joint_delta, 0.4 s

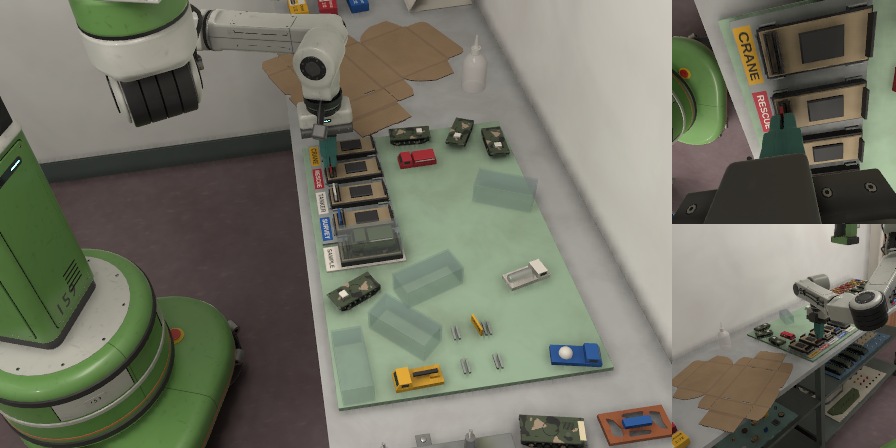R joints -126 73 102 126 -69 -91 -112, 479 268 63, 0 0 -100, 93 35 0, 2. Torso joints 313. Base. Camera 802 -723 935, -22 67 -71, 97 23 -8

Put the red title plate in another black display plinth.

R497491509491508507504498
